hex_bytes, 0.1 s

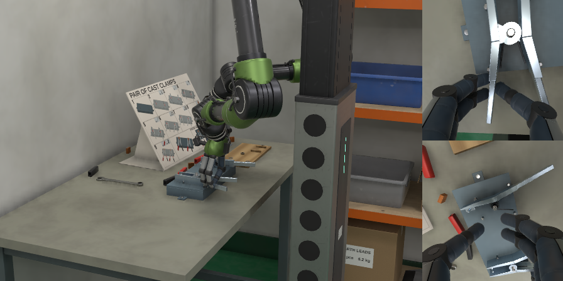R 13 622 2135, 0 100 0, 82 0 -57, 22, tips 0 -20 145, 12 19 146, -12 18 146. L 3 695 1932, -14 99 -10, 59 16 79, 4, tips 0 11 145, 12 -10 147, -12 -10 147. Base. Camera 1549, 0 28 96, 100 0 0

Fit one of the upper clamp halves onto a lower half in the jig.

800800800800800800D39800800800800800800800800800800800800800800800EF38008168038007E78058007E8804800800800
